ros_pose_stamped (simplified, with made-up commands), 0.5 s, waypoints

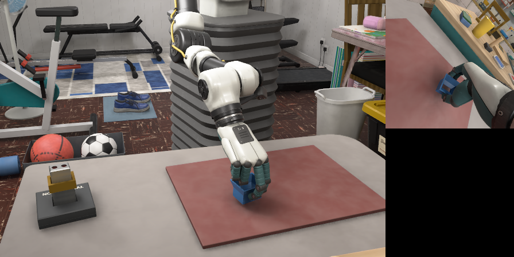R 604 -346 44, 0 0 -100, 100 1 0, 31, tips 15 21 124, 24 68 125, 7 68 125, -10 42 57, -22 42 51. Base. Camera 1145 -783 487, -80 45 -41, 49 87 0
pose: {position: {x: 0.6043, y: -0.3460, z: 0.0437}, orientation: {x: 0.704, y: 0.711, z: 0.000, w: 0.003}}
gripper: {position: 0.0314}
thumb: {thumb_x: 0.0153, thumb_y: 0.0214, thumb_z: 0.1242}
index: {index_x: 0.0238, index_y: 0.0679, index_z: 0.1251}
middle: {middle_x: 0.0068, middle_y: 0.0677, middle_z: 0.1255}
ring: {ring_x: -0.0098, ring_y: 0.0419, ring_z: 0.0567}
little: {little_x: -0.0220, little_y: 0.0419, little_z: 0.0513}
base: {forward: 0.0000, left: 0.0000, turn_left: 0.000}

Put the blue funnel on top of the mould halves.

pose: {position: {x: 0.5523, y: -0.4486, z: 0.0813}, orientation: {x: 0.703, y: 0.711, z: 0.000, w: -0.001}}
gripper: {position: 0.0169}
thumb: {thumb_x: 0.0161, thumb_y: 0.0362, thumb_z: 0.1213}
index: {index_x: 0.0229, index_y: 0.0612, index_z: 0.1234}
middle: {middle_x: 0.0064, middle_y: 0.0599, middle_z: 0.1231}
ring: {ring_x: -0.0098, ring_y: 0.0424, ring_z: 0.0562}
little: {little_x: -0.0214, little_y: 0.0410, little_z: 0.0520}
base: {forward: -0.0001, left: -0.0002, turn_left: 0.000}
